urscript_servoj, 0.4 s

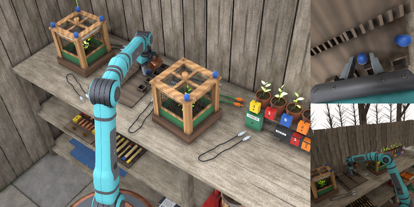R joints -25 17 87 0 76 120, 748 324 881, 0 0 -100, 100 -8 0, 40. Base. Camera -481 -971 2298, 51 52 -69, 66 -75 -9
servoj([-0.4414, 0.2907, 1.5236, -0.0034, 1.3264, 2.0890])
rq_move(162)
set_base([0.000, 0.000, 0.0000])

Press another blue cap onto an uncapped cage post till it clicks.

servoj([-0.4417, 0.2915, 1.5280, -0.0041, 1.3215, 2.0895])
rq_move(233)
set_base([0.000, 0.000, 0.0001])
